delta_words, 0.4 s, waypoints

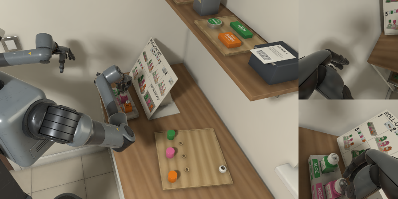R -127 943 1046, 0 100 1, 42 0 91, 14, tips 17 32 123, 25 63 124, 6 62 124, -13 40 66. L -430 823 1111, 0 100 0, -24 0 -97, 96, tips 17 13 122, 29 -106 123, 6 -107 125, -18 -107 121. Camera 1059, 1 70 72, 100 -2 0

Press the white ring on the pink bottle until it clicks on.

R right 0 close 12t501512497i499493498m500493498r500501499 L right 0 tipaway 0
